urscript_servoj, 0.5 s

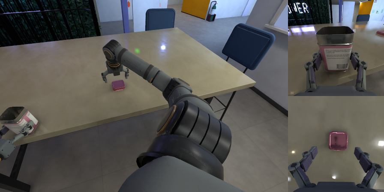R joints 19 58 90 45 -94 41, 519 -551 72, 25 -23 -94, -69 -73 0, 106. L joints 47 -14 32 79 -48 84, 726 -118 48, 50 -86 -14, -87 -50 -1, 73. Torso joints 813. Camera 92 -76 550, 33 -63 -70, -89 -46 0
servoj([0.3375, 1.0188, 1.5681, 0.7844, -1.6437, 0.7076]) # right
rq_move(0) # right
servoj([0.8289, -0.2366, 0.5645, 1.3720, -0.8334, 1.4679]) # left
rq_move(79) # left
set_torso([0.813])

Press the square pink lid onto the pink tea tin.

servoj([0.3263, 1.0316, 1.5658, 0.7900, -1.6355, 0.7238]) # right
servoj([0.8285, -0.2352, 0.5667, 1.3708, -0.8349, 1.4703]) # left
rq_move(102) # left
